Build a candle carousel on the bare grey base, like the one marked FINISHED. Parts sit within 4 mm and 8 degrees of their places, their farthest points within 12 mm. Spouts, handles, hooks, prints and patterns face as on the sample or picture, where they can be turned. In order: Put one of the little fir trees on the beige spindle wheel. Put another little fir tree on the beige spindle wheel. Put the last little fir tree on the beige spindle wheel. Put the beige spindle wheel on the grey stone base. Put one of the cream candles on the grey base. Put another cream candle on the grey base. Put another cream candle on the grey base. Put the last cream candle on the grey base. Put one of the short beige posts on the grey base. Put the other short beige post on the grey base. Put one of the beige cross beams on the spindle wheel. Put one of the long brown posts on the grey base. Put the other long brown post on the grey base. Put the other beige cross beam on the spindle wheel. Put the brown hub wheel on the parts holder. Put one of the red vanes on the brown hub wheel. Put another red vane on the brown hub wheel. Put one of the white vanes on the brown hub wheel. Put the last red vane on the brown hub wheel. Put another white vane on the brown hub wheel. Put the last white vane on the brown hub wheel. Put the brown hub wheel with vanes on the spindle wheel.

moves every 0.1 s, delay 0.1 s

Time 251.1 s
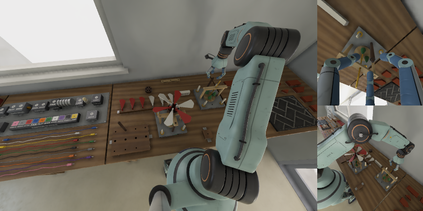C559 R598639395507600497594494534055t500464646i531518647m470518647e569542319

R450484485499492501500
R447485484499490501500
R447485483499489501500
R447485482499488501500
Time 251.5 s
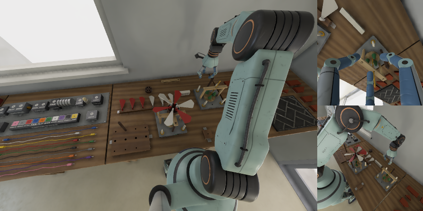C559 R574632388506600498589495546055t500464646i531518647m470518647e557529310

R447484481499487501500
R448485480499486501500
R448486478499485502500
R448486477499484502500
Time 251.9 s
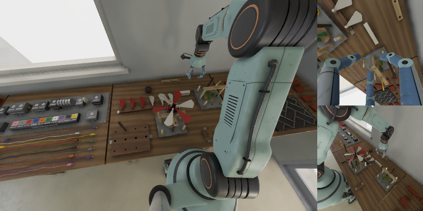C559 R551625380506600498577496563055t500464646i531518647m470518647e547521301

R450487476499484502500
R450487474499483502500
R451489472499482502500
R451490470499482501500
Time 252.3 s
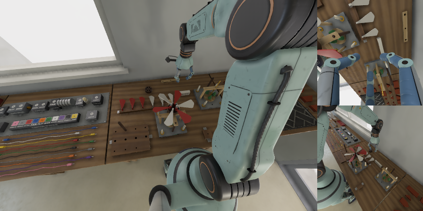C559 R529619369504600499559498581055t500464646i531518647m470518647e540515291

R452492469499483501500
R452494468499483502500
R453497468499482502500
R453500467499482501500
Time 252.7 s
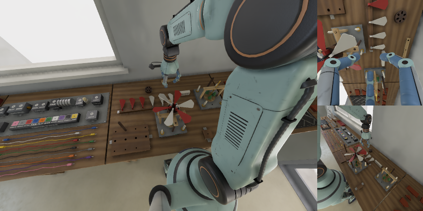C559 R508616355503600499536499593055t500464646i531518647m470518647e535511283

R453503467499483501500
R454506467499484502500
R454508467500484502500
R454511466500484502500
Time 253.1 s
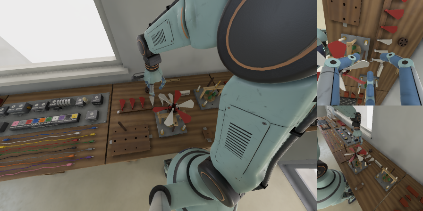C559 R490617343503600500514500599055t500464646i531518647m470518647e531511279

R454514467499485501500
R455516468499486501500
R455518469500487501500
R456520469500488501500
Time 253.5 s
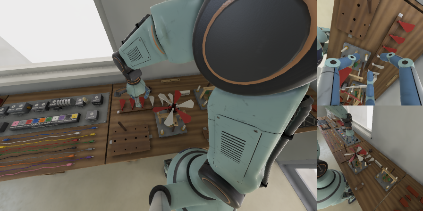C559 R467623326502600500488500599055t500464646i531518647m470518647e520513277

R456521470499489502500
R457522471499490502500
R461522473500493501500
R466521476500494501500
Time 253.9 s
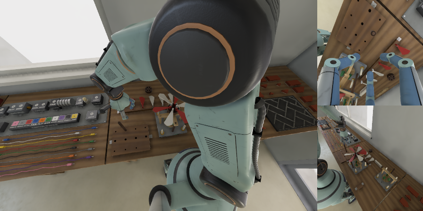C559 R449633313501600500472500596055t500464646i531518647m470518647e507518276

R476516484
R486510491500498501500
R494504496
R499501499
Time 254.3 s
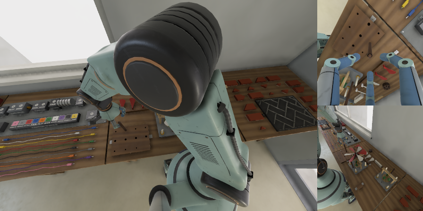C559 R439639307500600501468500595055t500464646i531518647m470518647e501522276

hold
hold
R500505501t500506500i495497500m505497500
R500512501t500512500i490494500m510494500
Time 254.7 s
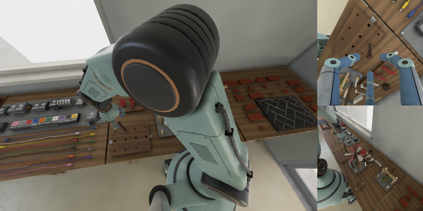C559 R439639307500600500468500595055t500464646i530518647m470518647e501522276

R500521501t500512500i490494500m510494500
R500528501t500512500i489494500m511494500
R500531501t500512500i489494500m511494500
R500530500t500504499i494497498m506497498
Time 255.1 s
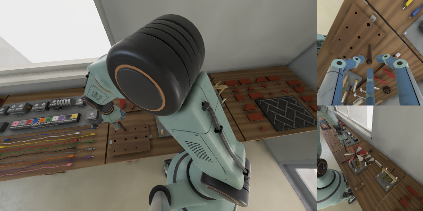C559 R439649307500600500468500595027t500479647i519511647m481511647e496527279

R500523500t500513494i483490491m517490491
R500515500t500504498i494497497m506496497
R500508500t500514494i484490491m516490491
Rt500524487i474485481m526484481
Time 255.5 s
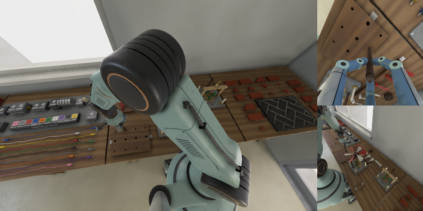C559 R439658307500600500468500595012t500485645i511507644m489507644e493530281

Rt500528482i470482474m531482474
R500502500499500500500i471482475
Rt500526483
Rm529482475
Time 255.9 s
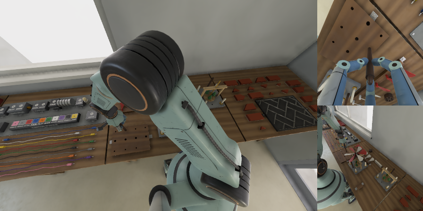C559 R439658307500600500468500595009t500487645i510507644m490507644e493530281

hold
hold
R499496500
R500489500
R501486501
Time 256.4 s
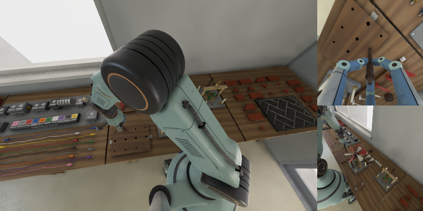C559 R439656307500600499468500595009t500487645i510507644m490507644e494529281

R503486503
R509486510
R516485518
R525482528
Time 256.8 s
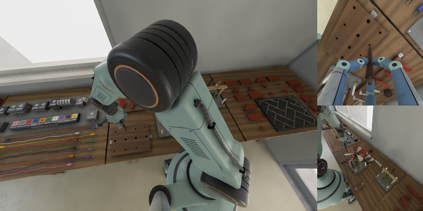C559 R443650311500600500468500595009t500486645i509507644m491507644e499526281

R532479534i472480476m528480475
R536478537i475481478m523476477
R536479538t500521486i478487481m520481480
R537479539t500517489i481492486m516485485
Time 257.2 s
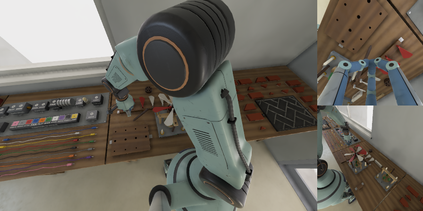C559 R458640327499600499468501595000t500491643i505499640m499506641e510521285

R538479538t500495504i507508507m489501506
R538480537501500499500t500500501i498503502m498495501
R539481536t500509495i489497494m508490493
R540483536t500497501i505505503m495501502
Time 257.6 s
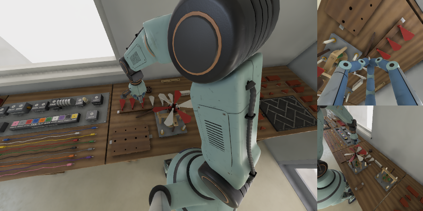C559 R475631343500600500468500595000t500491644i506502643m494504643e520518288

R539485533
R524491519
R507497506m497502502
hold
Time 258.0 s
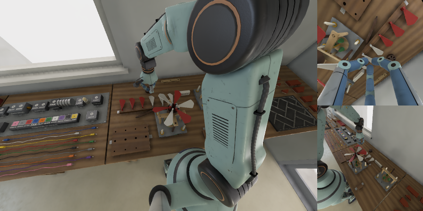C559 R485627352500600500468500595010t500486646i511507646m489506646e525517289

R499500500500500500500t500496500i504502500m496503500
R498503499t500490500i509505500m491505500
R496508497
R490517494500499500500
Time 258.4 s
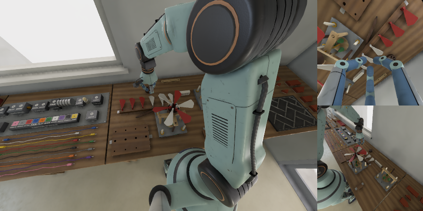C559 R485629352500600499468500595026t500478646i518510646m482510646e524518290

R485526492
R482535490500498500500
R480541488500497500500i501500500
R479544486500496500500
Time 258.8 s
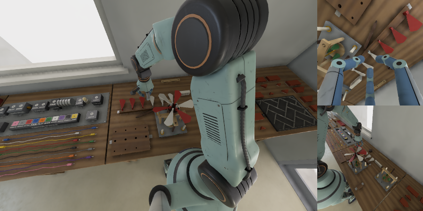C559 R478641348500600499465501594031t500476646i520512646m479512647e520521293

R479545486501496500500
R481546487501496500500
R482546488500497500500
R485540490500498501500
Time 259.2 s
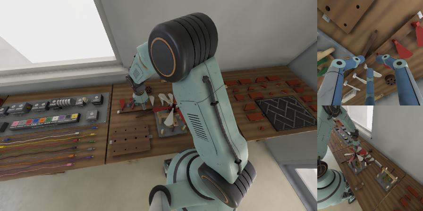C559 R469663341501600500460501592032t500476646i521512646m479512647e507533300

R489533492
R494523495501499501500
R498515498
R500507499500500500500
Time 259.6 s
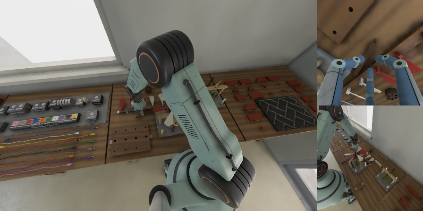C559 R466674339500600500458500591032t500476646i521512647m479512647e502539302

R500503500
hold
hold
R501505499500499500500
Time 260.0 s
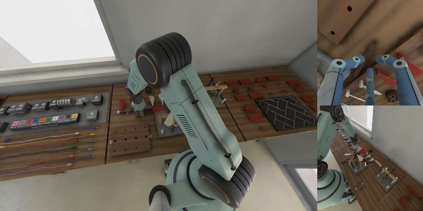C559 R466675339500600500459500591032t500476646i521512646m479512647e501540303

R501511498
R500515499
R499515500
R500515500
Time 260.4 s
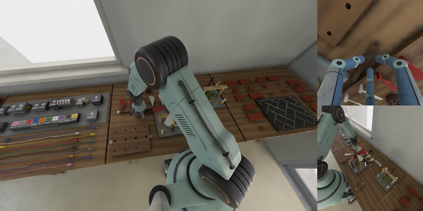C559 R466680339500600500458500591032t500476646i521512646m479512647e500543304

R500514500
R500509500
hold
hold
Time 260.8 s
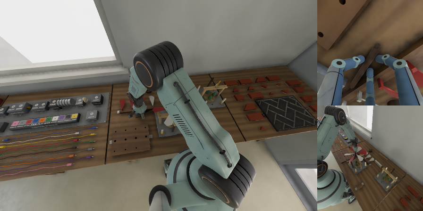C559 R466685339500600500458500591032t500476646i521512646m479511647e498547306

Rt500504500i496498500m504498500
R500501501
Ri496498500m504498500
Rt500504500i496498500m505498500
Ri496498500m505498500
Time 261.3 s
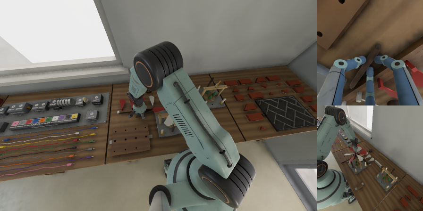C559 R466685339500600500458500591023t500480646i517510647m483510647e498547306

Rt500499500i496497500m505497500
Ri495497500m505497500
Ri495497500m505496500
Ri495497500m505496500
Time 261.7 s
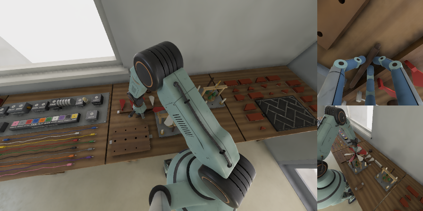C559 R466685339500600500458500591017t500478647i512508647m488508647e498547306

Ri495496499m506496499
Ri495496499m506496499
Rt500501500i495496499m506496499
Ri495496500
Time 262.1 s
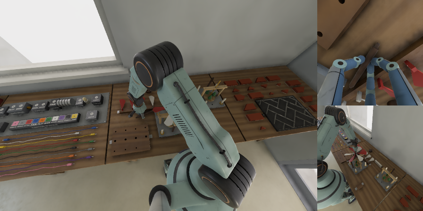C559 R466685339500600500458500591012t500477647i508505647m493505648e498547306

Rt500504499i497497498m504496497
Rt500508497i493495495m508494494
Rt500510496i491494492m510493492
hold
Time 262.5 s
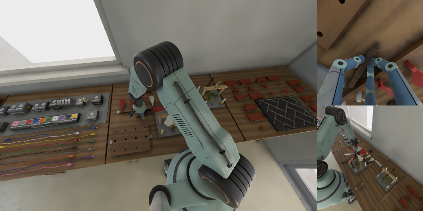C559 R466685339500600500458500591009t500477647i507504646m495504647e498547306

Rt500510496i490494494m510493493
Rm510493494
hold
hold
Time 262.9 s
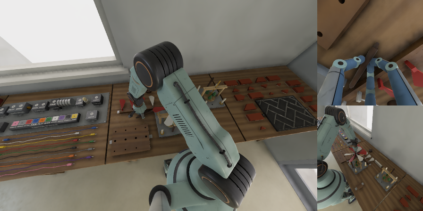C559 R466685339500600500458500591009t500477647i506504646m495504646e498547306

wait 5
R500499500
hold
R500497499
R499495499
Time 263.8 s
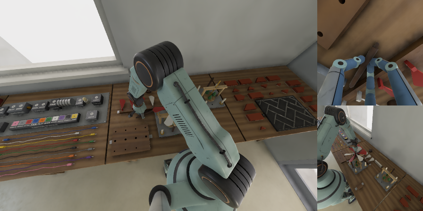C559 R466685339500600500458500591009t500477647i506504646m495504647e498546306

R498492499
R497489499
R496486498
R494483497
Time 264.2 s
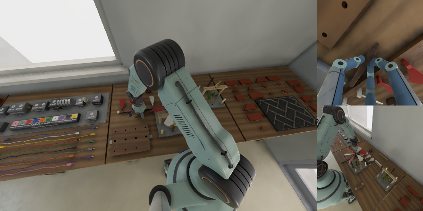C559 R465681338500600500458500591009t500477647i506504646m495504647e499544305

R493479496
R493478496
R494478497
R495481497
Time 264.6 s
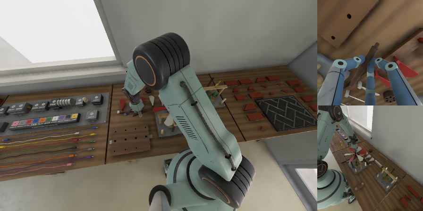C559 R462673337500600500458500591009t500477647i506504646m495504647e500539301

R497488498
hold
hold
hold
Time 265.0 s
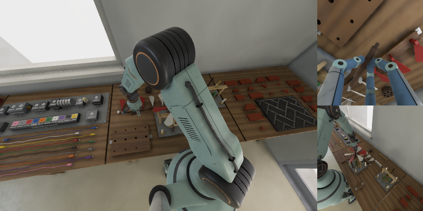C559 R461668336500600500458500591009t500477647i506504646m495504647e501536298

hold
R499497500500497499500
R498494499501494498500
R498491497503489496500
R498489495504483493500
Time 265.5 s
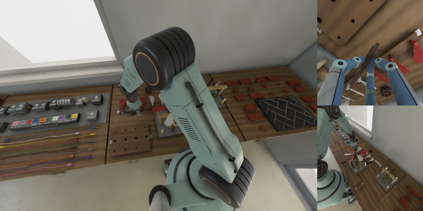C559 R460666336501600501454500589009t500477647i506504646m495504647e501536298

R498488494505479491500
R498488494505477490500
R499489495504476489500
R499489495504475487500
